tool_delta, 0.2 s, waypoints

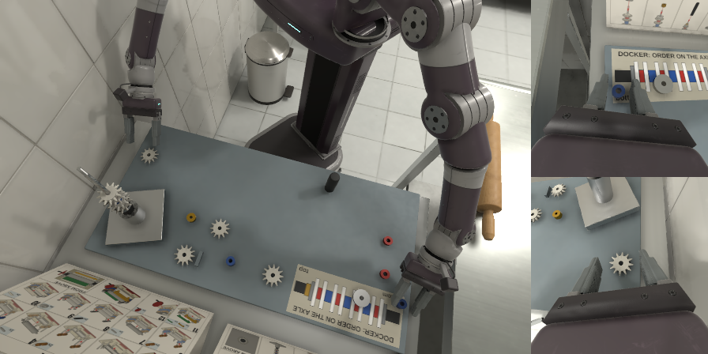R -354 772 480, -8 67 -74, -99 0 11, 67. L 343 804 37, -33 67 -67, -89 0 45, 39. Base. Camera 849, 1 91 42, 100 -1 0

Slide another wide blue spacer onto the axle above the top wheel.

R500500500 L494500505500500500500 B500500500
